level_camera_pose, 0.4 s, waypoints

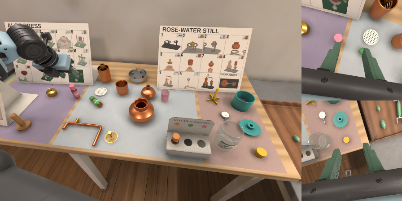R 427 226 177, 8 91 41, 98 1 -22, 43. L -333 364 495, 1 87 49, 100 1 -4, 43. Base. Head 18 46. Camera 1322, 0 72 69, 100 0 0
R607557294508591541598501478043 L417591374501587549600501496043 B500500500 E500500

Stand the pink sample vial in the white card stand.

L409602378501587549600501497043 E499500
